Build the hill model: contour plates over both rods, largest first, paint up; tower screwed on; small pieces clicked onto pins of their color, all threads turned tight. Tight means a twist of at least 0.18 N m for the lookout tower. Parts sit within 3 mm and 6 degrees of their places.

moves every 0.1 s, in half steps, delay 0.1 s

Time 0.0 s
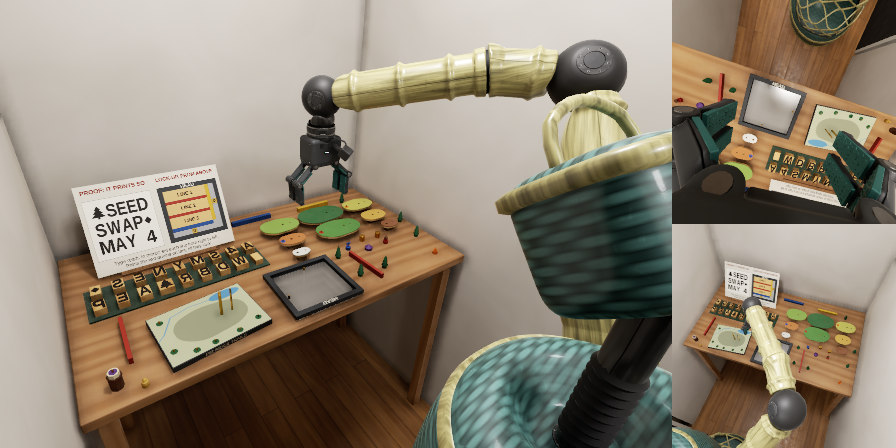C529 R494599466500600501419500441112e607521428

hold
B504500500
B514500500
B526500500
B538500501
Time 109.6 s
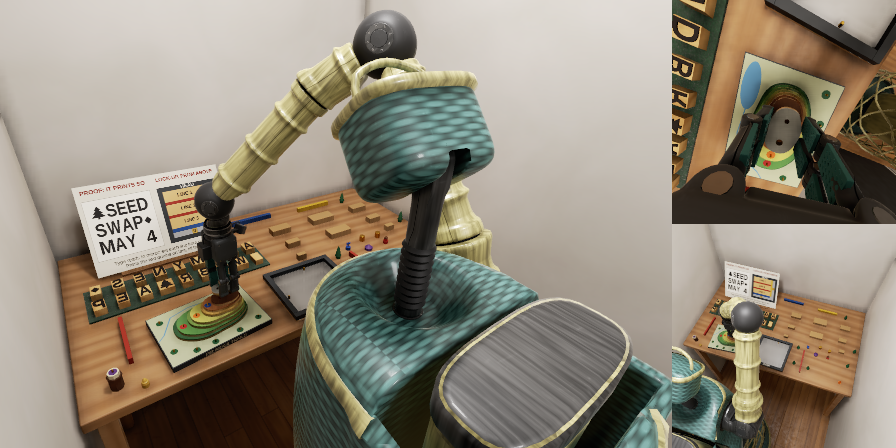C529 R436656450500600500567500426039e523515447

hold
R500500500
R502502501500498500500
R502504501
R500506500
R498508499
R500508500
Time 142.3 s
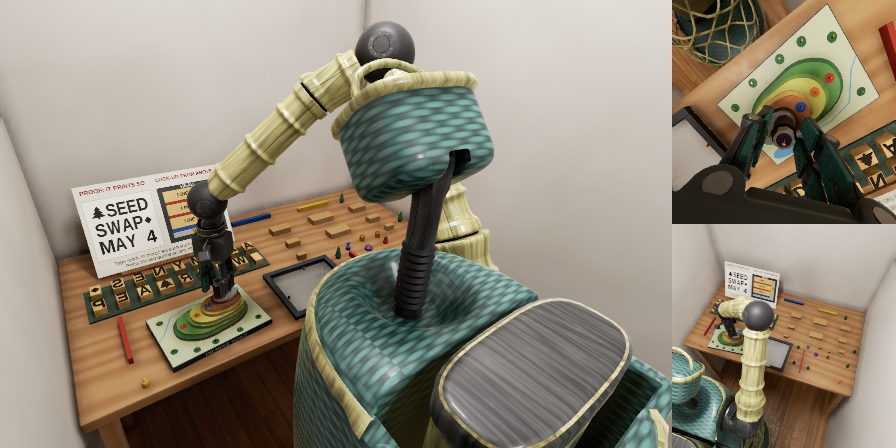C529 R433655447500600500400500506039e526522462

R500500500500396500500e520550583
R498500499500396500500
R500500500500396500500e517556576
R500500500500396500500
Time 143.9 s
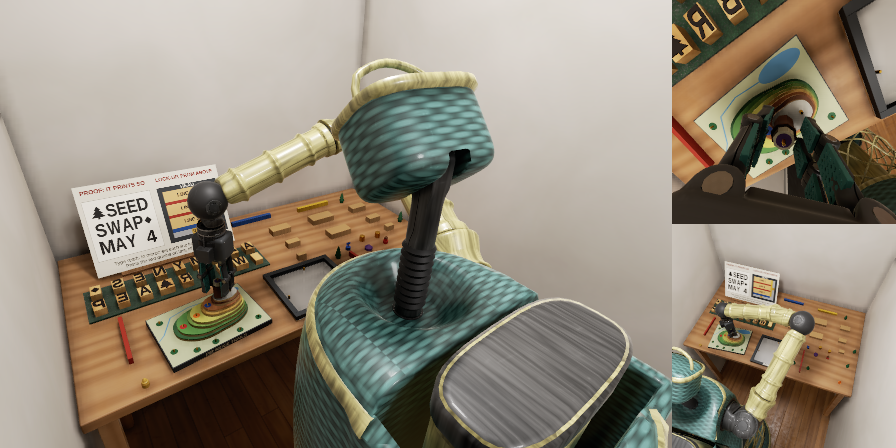C529 R433655448500600500600500498039e534566507

R500500500500394500500e497546521
R498502499500394500500
R498500499500396500500e497540517
R501500498500396500500
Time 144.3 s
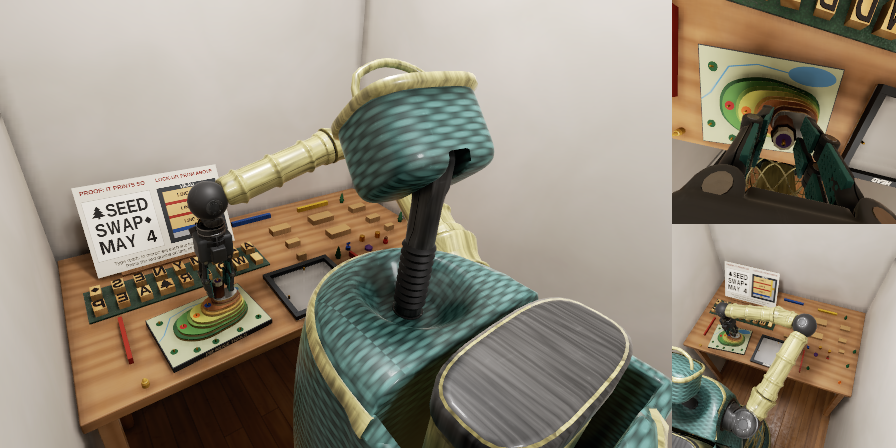C529 R433655448500600500572500570039e533576511

R500500500500394500500e498540515
R500500500500394500500
R498500499500396500500e498534512
R500500500500396500476e498536512
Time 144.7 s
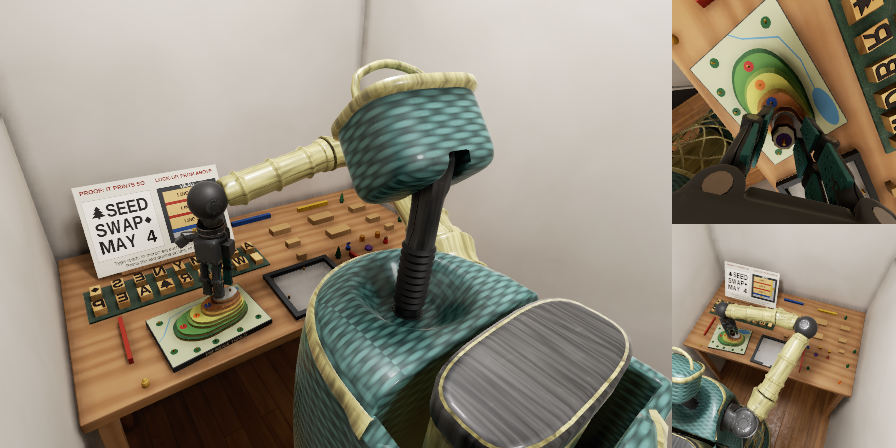C529 R433655448500600500501500600039e533583514

R500500500500428500500
R500502500500476500500
R498500499500500500500
R498500499500504500500
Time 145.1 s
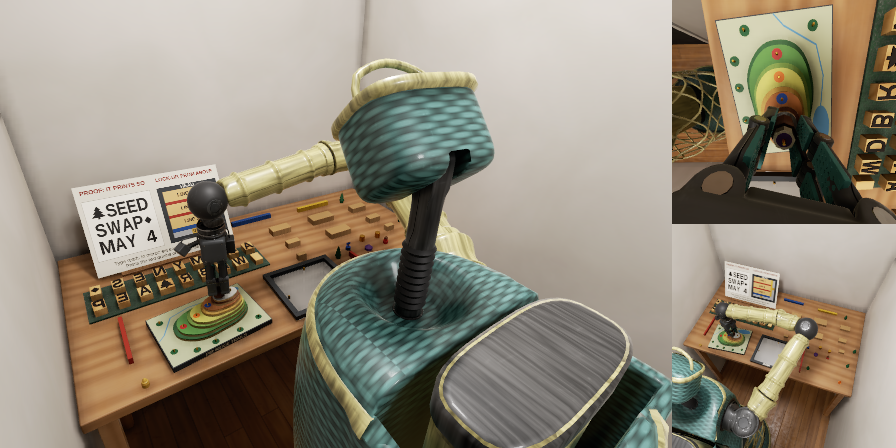C529 R433655448500600500470500595028e533586515

hold
hold
R498500499500544500500e501490498
R498500499500588500500
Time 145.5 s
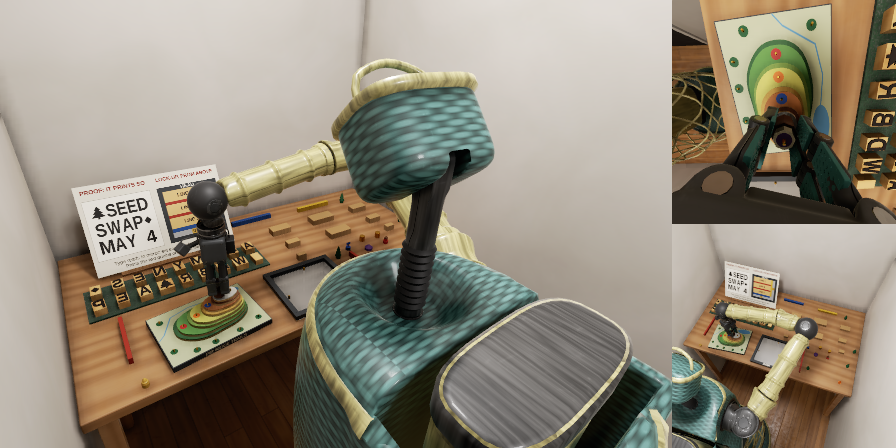C529 R433655448500600500475500597027e533586515

R498500499500604500500e501468489
R500500500500606500500
R500500500500606500500e503462486
R500500500500606500500e502464485
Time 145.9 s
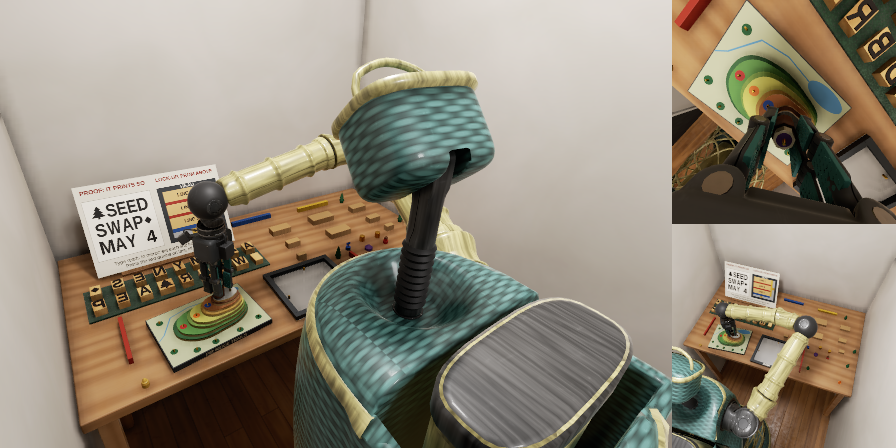C529 R433655448500600500558500581027e533577512

R500500500500604500500e500466484
R500500500500604500500e500464484
R500500500500604500500
R500500500500604500500e498458478
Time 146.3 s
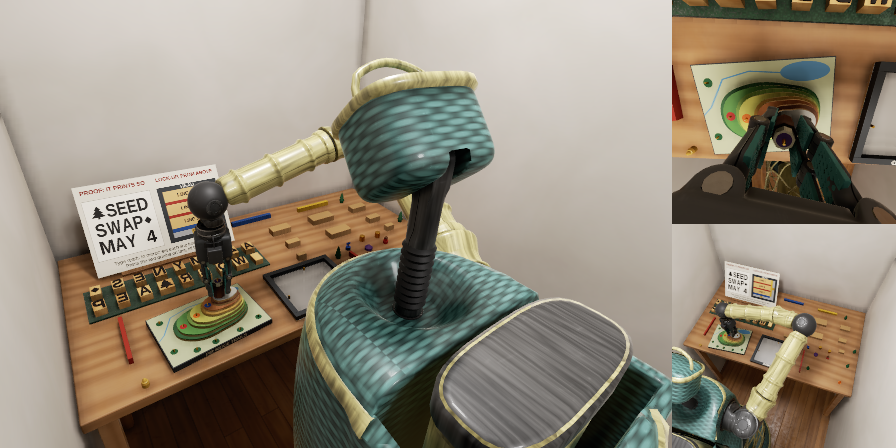C529 R433655448500600500599500517027e533569508

R500500500501604498500
R500500500501606498500e499456474
R500500500500606500500
R500500500500604500500e498454471
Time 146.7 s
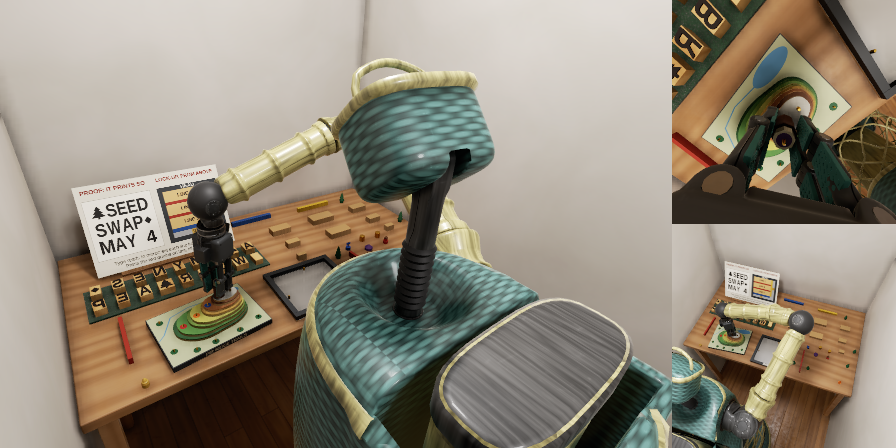C529 R433655448499600500581501442027e534560502

R500500500501604498500
R500500500499604497500e495452465
R501500498498604499500e496454463
R501500498500604500500e494450458
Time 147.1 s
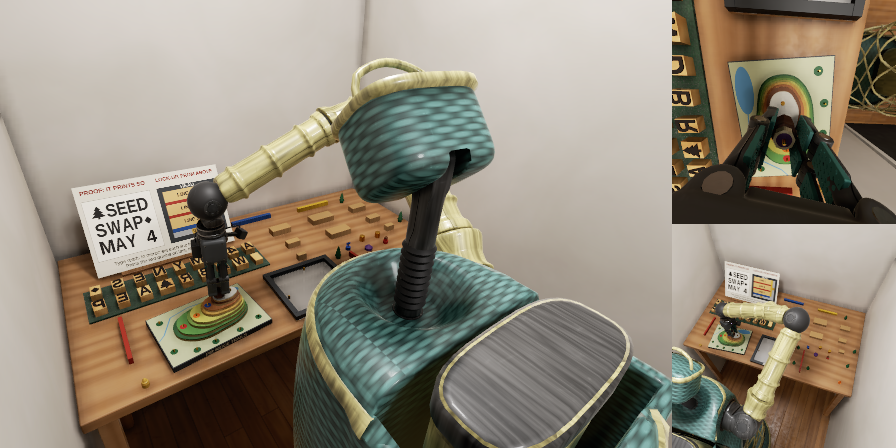C529 R433655448500600500516500401027e533549495

R501500498501604498500
R501500498501606498500e490446448
R501500498501606498500
R501500498501604498500e487444438
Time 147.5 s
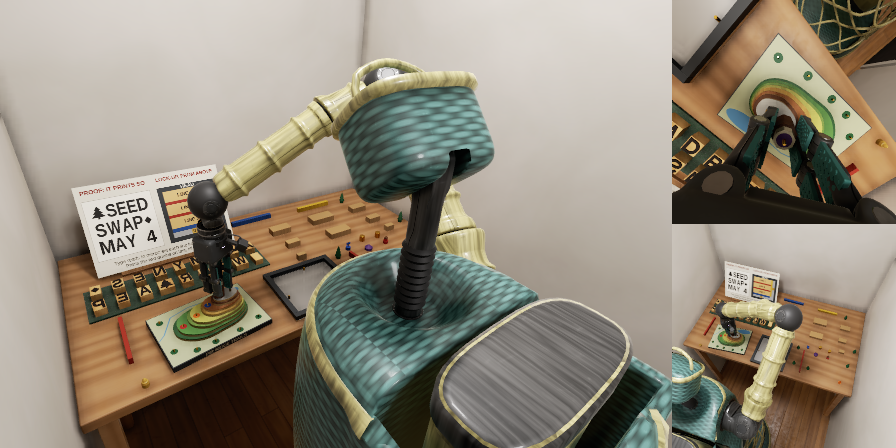C529 R433655448500600500441500419027e531537484

R501500498501604498500
R501500498501604498500e483446428
R501500498501604498500
R501500498501600498500e480452422
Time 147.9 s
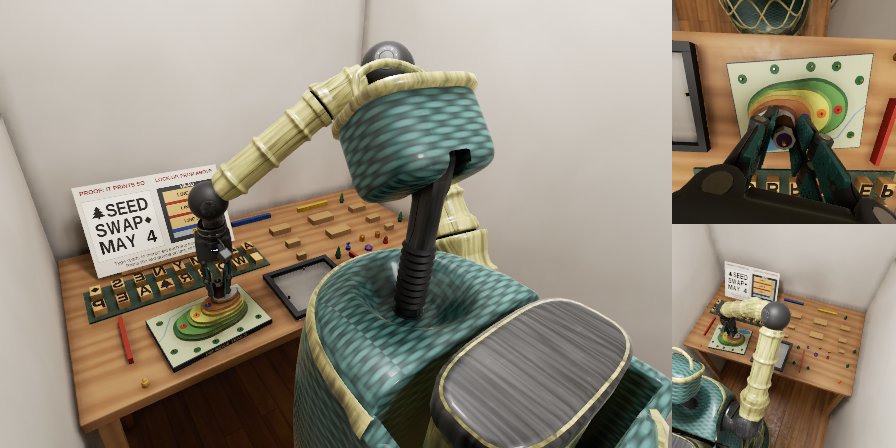C529 R433655448499600499401499484027e528526469

R501500498501584498500
R501500498501564498500
R500498500501554498500e485478453
R500498500501552498500
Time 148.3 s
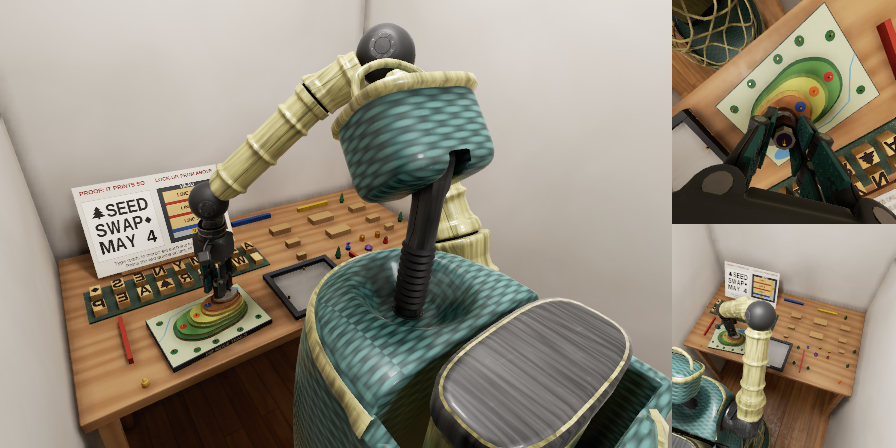C529 R433655448499600500405499533027e525520459

R500498500501552498500e484482454
R500498500501552498500
R500498500501552498500
R500498500501552498500e484488454
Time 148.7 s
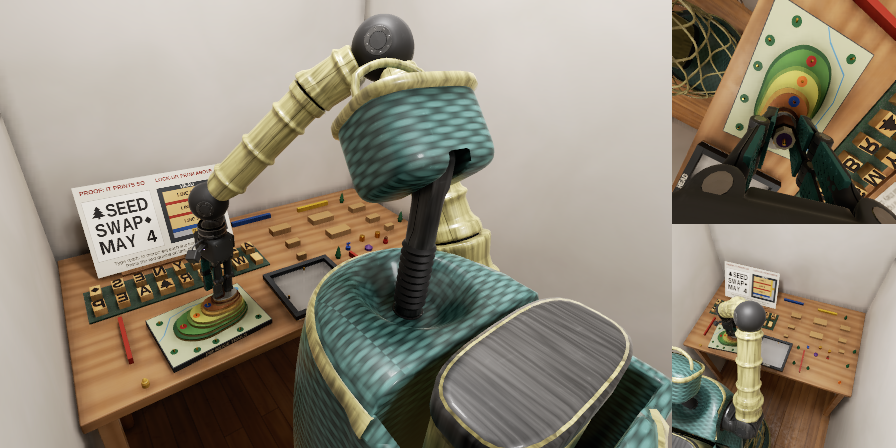C529 R433656447499600500429499570027e521515447

R500498500499552497500
R500498500499552497500
R500498500501552498500
R500498500500550500500e487490458
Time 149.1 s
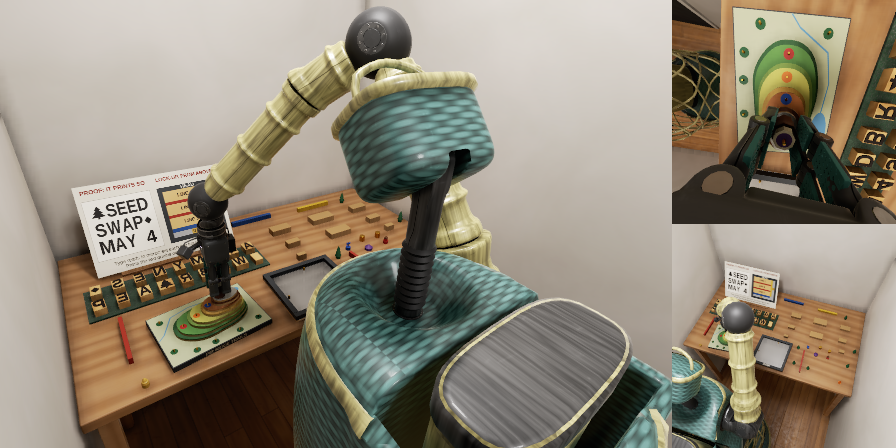C529 R433656447500600500456500590027e519514440

R500498500500538500500
R502498501500524500500
R502498501500518500500
R500500500500500500500
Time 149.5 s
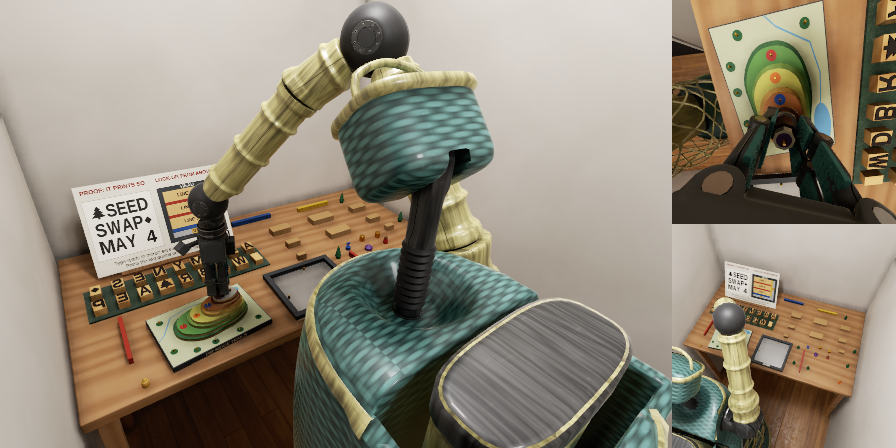C529 R433656447500600500481500598027e517512432

hold
hold
hold
hold
R500500500500498500511
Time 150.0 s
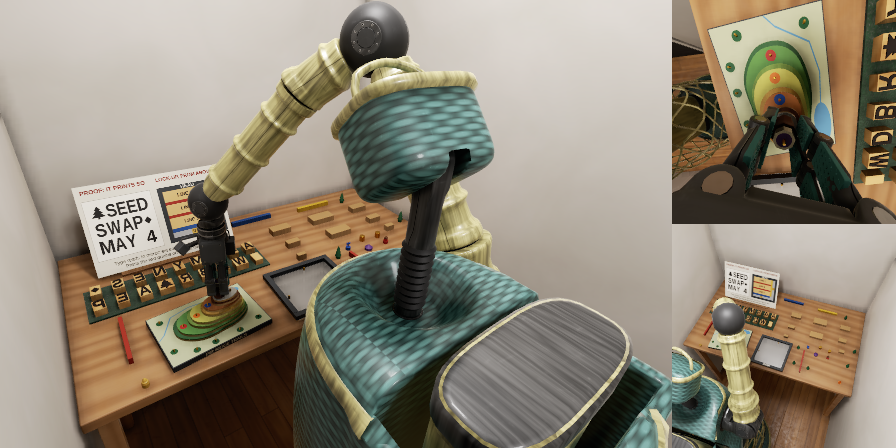C529 R433656447500600500479500598027e517512432

R500500500500494500500
R500500500500488500500
R500500500500482500500
R500500500500472500500
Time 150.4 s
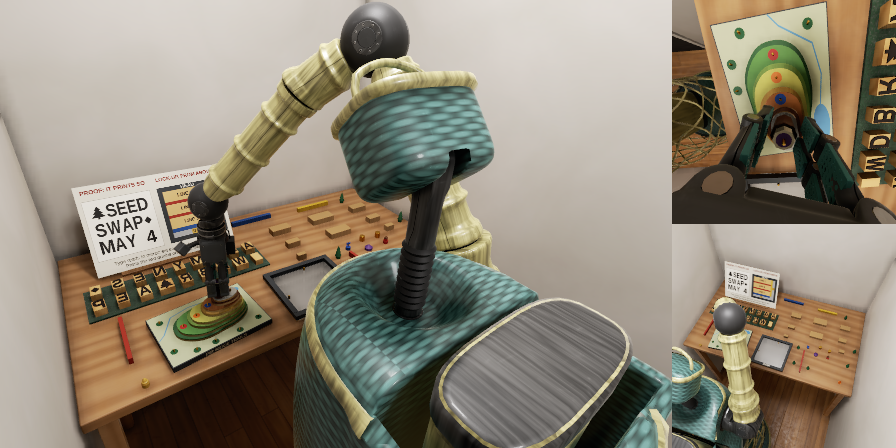C529 R433656447500600500471500596038e517513434

R501500498500448500500e517510551
R501500498500422500500
R502500501500412500500e526522579
R500500500500410500500
